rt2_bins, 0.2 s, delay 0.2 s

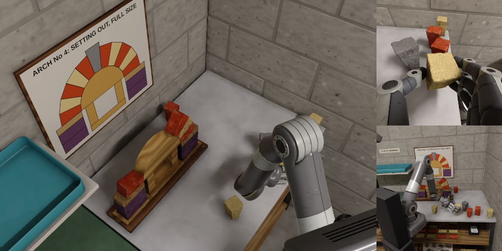R 522 -186 103, 39 -76 -52, -88 -47 2, 50, tips 0 -38 176, 30 34 178, 0 35 178, -30 35 178. Base. Camera -118 476 1376, 59 -25 -77, -40 -92 -1

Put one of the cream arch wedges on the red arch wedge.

0 129 131 131 132 125 125 197 128 128 128 128 128 128 128 128 128 128 128 128 128 128 128
